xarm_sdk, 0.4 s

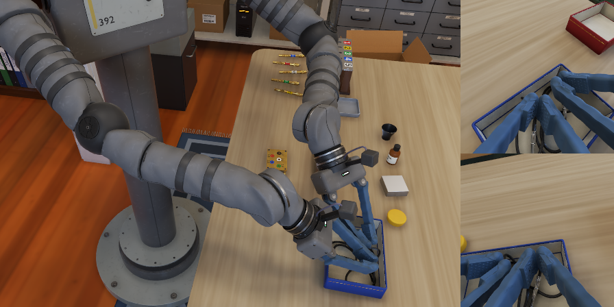R 779 153 52, 55 58 -60, 72 -69 0, 0. L 742 188 52, 77 -3 -63, -4 -100 1, 0. Camera 976 -288 742, -59 39 -70, 54 84 1
right.set_servo_cartesian([779.5, 153.4, 52.3, 180.0, -53.1, 46.4])
right.set_gripper_position(0)
left.set_servo_cartesian([741.7, 188.5, 52.1, 179.5, -50.9, -1.8])
left.set_gripper_position(0)

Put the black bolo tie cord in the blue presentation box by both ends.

right.set_servo_cartesian([783.6, 153.0, 46.2, 179.7, -53.1, 46.4])
left.set_servo_cartesian([746.3, 189.3, 46.1, 179.5, -51.0, -1.8])
